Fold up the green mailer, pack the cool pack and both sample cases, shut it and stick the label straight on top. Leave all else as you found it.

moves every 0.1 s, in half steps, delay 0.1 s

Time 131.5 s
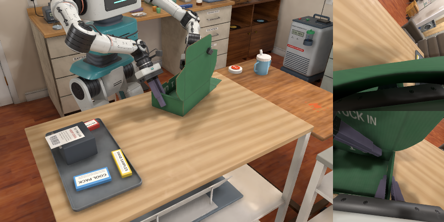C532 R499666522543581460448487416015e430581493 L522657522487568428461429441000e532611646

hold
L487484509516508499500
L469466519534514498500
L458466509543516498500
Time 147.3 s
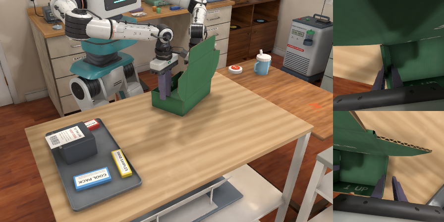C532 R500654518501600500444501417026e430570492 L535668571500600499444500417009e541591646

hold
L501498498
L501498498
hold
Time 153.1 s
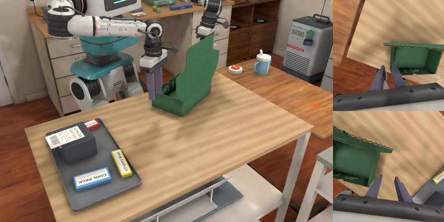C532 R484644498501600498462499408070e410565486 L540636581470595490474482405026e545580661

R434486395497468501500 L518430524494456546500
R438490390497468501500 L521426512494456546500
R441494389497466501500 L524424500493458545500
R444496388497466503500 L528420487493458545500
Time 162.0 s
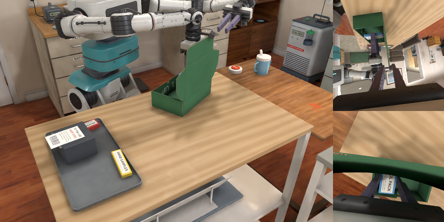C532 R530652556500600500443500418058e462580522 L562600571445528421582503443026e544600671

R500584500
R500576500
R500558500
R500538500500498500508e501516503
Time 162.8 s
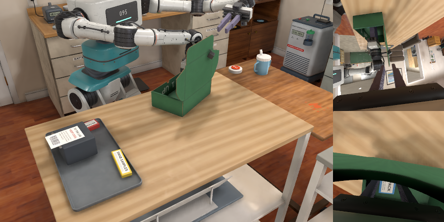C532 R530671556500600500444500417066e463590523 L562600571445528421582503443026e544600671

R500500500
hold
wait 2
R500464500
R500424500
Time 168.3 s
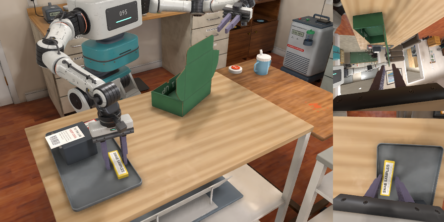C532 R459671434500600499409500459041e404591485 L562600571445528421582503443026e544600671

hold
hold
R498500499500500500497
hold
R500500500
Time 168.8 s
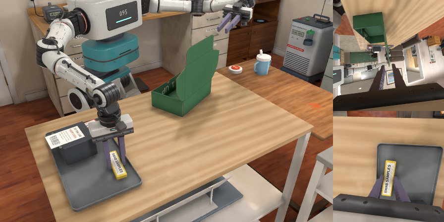C532 R459671434500600499409500459034e404591485 L562600571445528421582503443026e544600671

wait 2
R500480500
R501456503500498500500
R507436519500494500500
R516428542500490500500
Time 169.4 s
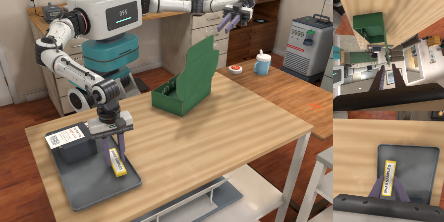C532 R459664435500600499409500458034e402588484 L562600571445528421582503443026e544600671

R527442574500482500500
R536462603502474501500e478478501
R540474615502470501500e491480500
R540478618502468501500e499482502
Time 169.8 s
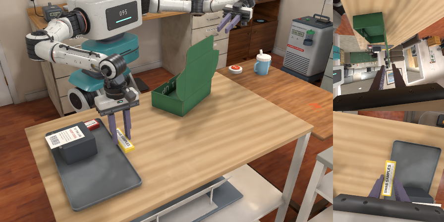C532 R467652456500600499419499441034e397583484 L562600571445528421582503443026e544600671

R543478617502470501500
R545478618502472501500
R548482617503472499500
R549486613503476499500
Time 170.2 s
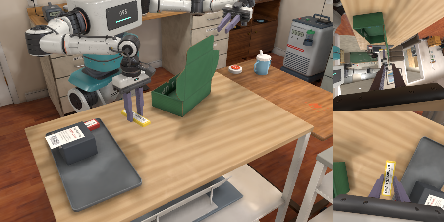C532 R475648479500600498432499427034e401580485 L562600571445528421582503443026e544600671

R554490607502482501500e559482510
R559494602502486501500
R563498597502492501500
R565502594503496499500
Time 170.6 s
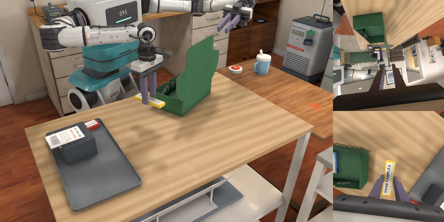C532 R488646503500600499442499418034e417577488 L562600571445528421582503443026e544600671

R566506590
R569506589501498498500e582492538
R569508589
R568506586
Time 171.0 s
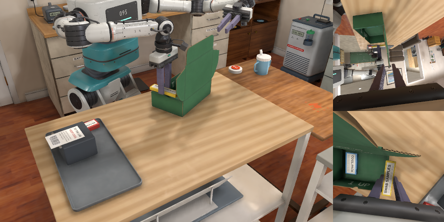C532 R503647523500600499444499417034e436577497 L562600571445528421582503443026e544600671

R570506587
R565506583
R543506555e549502542
R521502525e521496521
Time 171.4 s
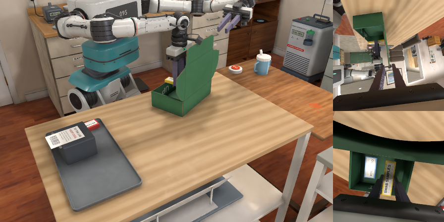C532 R517649542499600499444499417034e451578508 L562600571445528421582503443026e544600671

hold
R502500501
hold
hold
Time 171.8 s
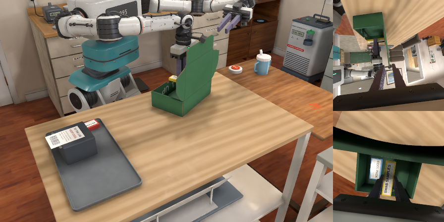C532 R519649544500600500444500417034e452578509 L562600571445528421582503443026e544600671

R498536499
R499572497500502500500
R499586497
R500578500
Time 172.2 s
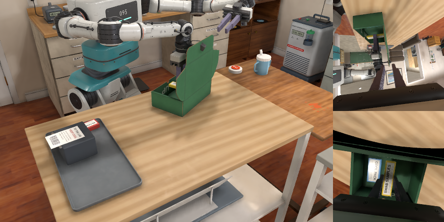C532 R519664543500600500443500418034e452584509 L562600571445528421582503443026e544600671

R500560500e504528502
R500538500500500500509e505512504
R501520498
hold
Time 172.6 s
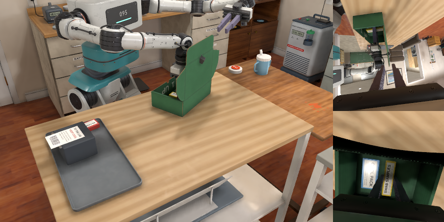C532 R519671543500600500443500418035e453589509 L562600571445528421582503443026e544600671

hold
hold
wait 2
R500464500
R500426500
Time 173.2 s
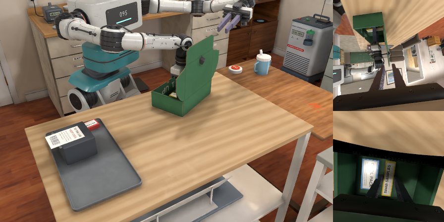C532 R519670543500600500443499418043e453587509 L562600571445528421582503443026e544600671

R500400500
R494398495500500500514e486446496
R463432456e456458467
R432472414e420486435
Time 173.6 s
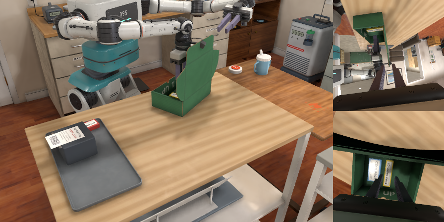C532 R515649539501600499443500418047e448577506 L562600571445528421582503443026e544600671

R417492394e403498429
R416494395e399498438
R415494397e401506448
R413496398501496503500e398506458
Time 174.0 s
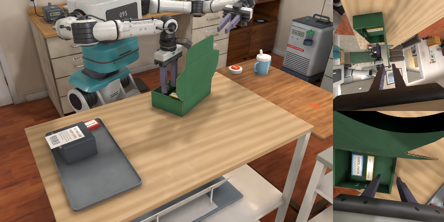C532 R499647519501600500443500418057e425577491 L562600571445528421582503443026e544600671

R405500406501486503500e392508466
R398502416499476502500e386512474
R390506432497460501500e382516483
R387510448499448502500e384520493
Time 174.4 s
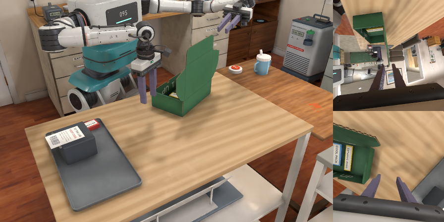C532 R477647498501600500455500411057e399580485 L562600571445528421582503443026e544600671

R391512465499442502500e391522503
R397516479499438502500e400520511
R403516486499436502500
R407516488499436502500
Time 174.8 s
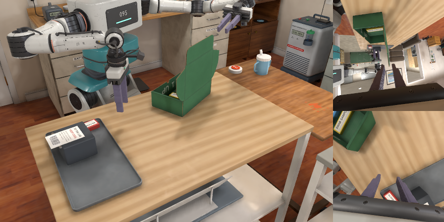C532 R451650491501600500506500400057e375585487 L562600571445528421582503443026e544600671

R406518490499436502500
R405520491499438502500
R409528491501440503500
R418536491501444503500
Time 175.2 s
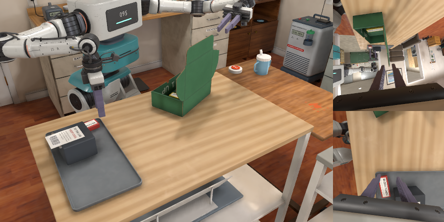C532 R432654489501600500546499411057e355591496 L562600571445528421582503443026e544600671

R452532493500466500500
R486522498
R500512500
R500504500499500502500
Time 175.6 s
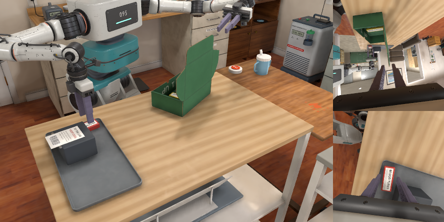C532 R424660488501600500563500423057e349593500 L562600571445528421582503443026e544600671

hold
hold
R501516498
R499532497
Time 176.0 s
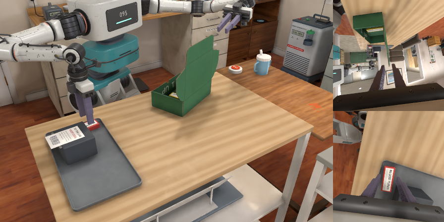C532 R424661488500600500564500423057e349593500 L562600571445528421582503443026e544600671

R498534499
R500530500500502500500
R500518500
R500508500
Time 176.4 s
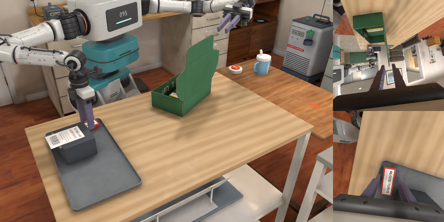C532 R423668488500600500563500422057e350593500 L562600571445528421582503443026e544600671

hold
hold
R500500500500500500485
hold
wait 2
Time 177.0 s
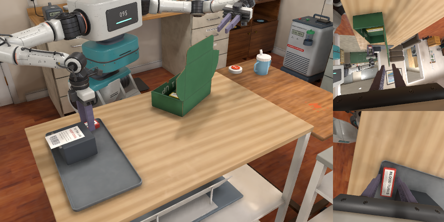C532 R423669488500600500563500422057e350593500 L562600571445528421582503443026e544600671

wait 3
R500500500500500500497
hold
hold
R500478500
R502454501
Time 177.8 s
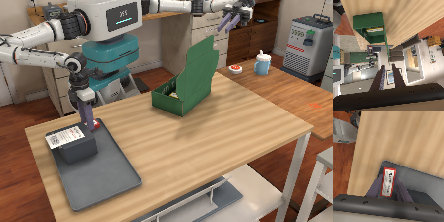C532 R423668488500600500563500422044e349593500 L562600571445528421582503443026e544600671

R513440501500508500500
R528436502500518500500
R553448505500532500500
R571466508500546500500
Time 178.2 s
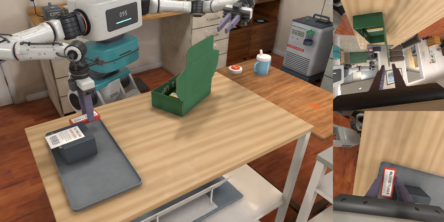C532 R428655488500600500555500416044e355591496 L562600571445528421582503443026e544600671

R579476510502552501500e579472462
R582480509502554501500
R583482507500554500500
R581484511500554500500
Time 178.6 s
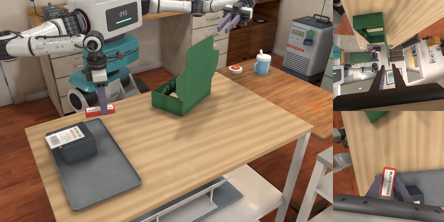C532 R446650490499600500518501402044e373585488 L562600571445528421582503443026e544600671

R583484512498554499500
R586484513499554497500
R592484520501554498500
R598486527500552500500e597472500
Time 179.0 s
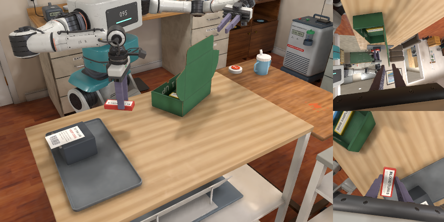C532 R467646494499600500471500404044e393581485 L562600571445528421582503443026e544600671

R601488538498544499500
R601492549499536497500
R594498559501526498500
R589502565501516498500
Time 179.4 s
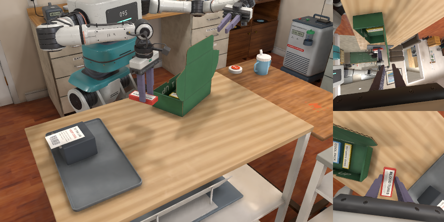C532 R487644503499600500447500415044e416577488 L562600571445528421582503443026e544600671

R585506570e591496533
R580508574e587494540
R578510575e587498546
R575508572
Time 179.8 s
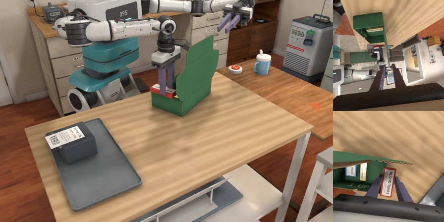C532 R506646519499600500443500418044e437576497 L562600571445528421582503443026e544600671

R551504548
R523502522
R506500505
R502500501
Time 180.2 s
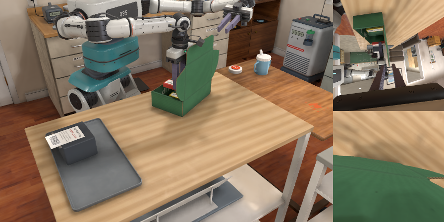C532 R515647528500600500443500418044e444577502 L562600571445528421582503443026e544600671

hold
hold
R498536499500502500500
R498572499
R498586499e505534498
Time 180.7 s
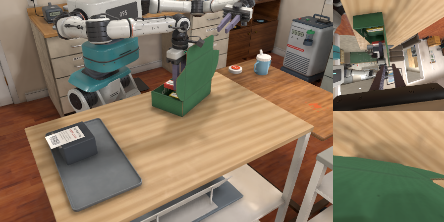C532 R515655528500600500443500418044e444581502 L562600571445528421582503443026e544600671

R498578499
R499560502
R502538501500500500509
R500518500
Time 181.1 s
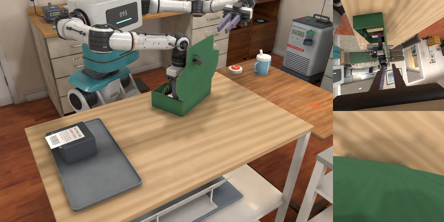C532 R515667528500600500442500418044e445587502 L562600571445528421582503443026e544600671

R500506500
hold
R500502500
hold
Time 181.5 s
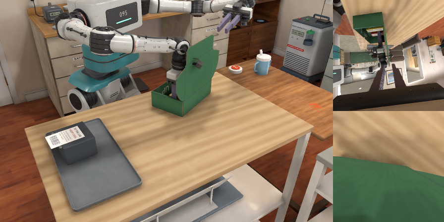C532 R515669528500600500443500418053e445588502 L562600571445528421582503443026e544600671

hold
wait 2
R500462500
R500424500
R500400500
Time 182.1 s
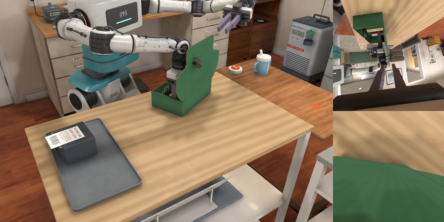C532 R515663528500600500442500418053e445584502 L562600571445528421582503443026e544600671

R494394495500498500477e489448499
R465410466502484496500e451454473
R434434439504470491500e408474447
R420446426505462489500e386490441
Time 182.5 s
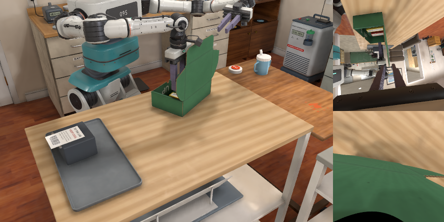C532 R510643523503600501450502414050e433575496 L562600571445528421582503443026e544600671

R423448427505460489500e389496453
R443452438503454488500
R464456448504448486500
R491460458504444486500
